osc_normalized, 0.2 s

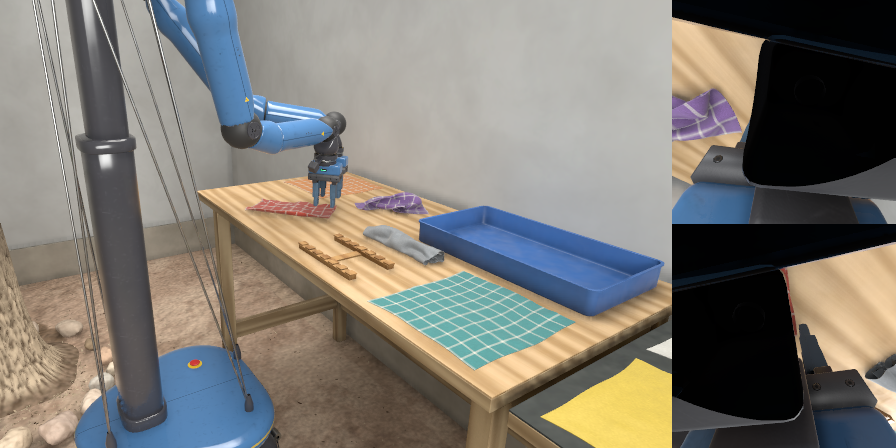R 460 -81 52, 1 5 -100, 72 -70 -3, 41. L 529 -8 52, -5 -1 -100, -72 70 3, 41. Base. Camera -301 -1316 478, 52 79 -32, 84 -54 1

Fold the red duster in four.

[-0.006, 0.002, -0.058, 0.000, 0.000, 0.000, 0.13, 0.003, 0.000, -0.057, 0.000, 0.000, 0.000, 0.13, 0.000, 0.000, 0.000]
